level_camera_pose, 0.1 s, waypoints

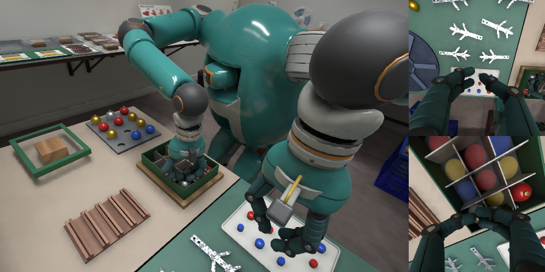R -13 426 396, -2 100 1, 93 2 37, 0, tips 0 -10 131, 12 6 130, -12 9 132. L 126 270 165, 0 100 0, -74 0 67, 7, tips 0 13 146, 12 -12 147, -12 -12 146. Base. Camera 478, 6 58 82, 100 -10 0
R497607349498600501593502537000t500500500i500500500m500500500 L531568291500600500426500567007t500500500i500500500m500500500 B500500500

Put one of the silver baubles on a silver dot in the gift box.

R497606349498600501593502537007t500496500i500504500m500504500 Li500500499
